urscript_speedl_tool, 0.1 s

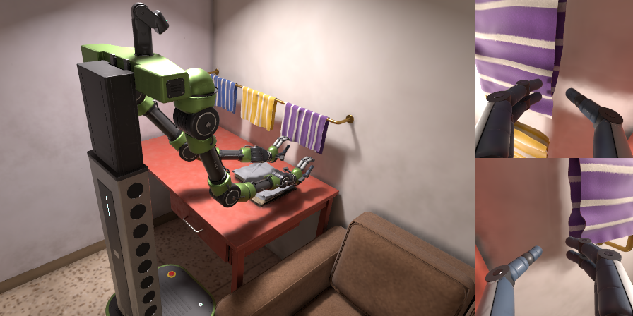R 416 816 1484, 73 -33 60, -25 -94 -21, 36, tips 0 -27 146, 12 26 147, -12 26 146. L 305 767 1624, 73 -32 60, 25 95 20, 36, tips 0 27 145, 12 -26 147, -12 -26 147. Base. Camera 1747, 2 47 88, 100 -4 0

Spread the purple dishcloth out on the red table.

speedl(in_tool([-0.002, 0.005, -0.002, 0.00, 0.00, 0.00]), a=5) # right
rq_move(182) # right
set_thumb([0.000, 0.000, 0.000]) # right
set_index([0.000, 0.000, 0.000]) # right
set_middle([0.000, 0.000, 0.000]) # right
speedl(in_tool([0.003, -0.007, 0.036, 0.00, 0.00, 0.00]), a=5) # left
rq_move(185) # left
set_thumb([0.000, -0.015, 0.000]) # left
set_index([0.000, 0.015, 0.000]) # left
set_middle([0.000, 0.019, -0.002]) # left
set_base([0.000, 0.000, 0.00])
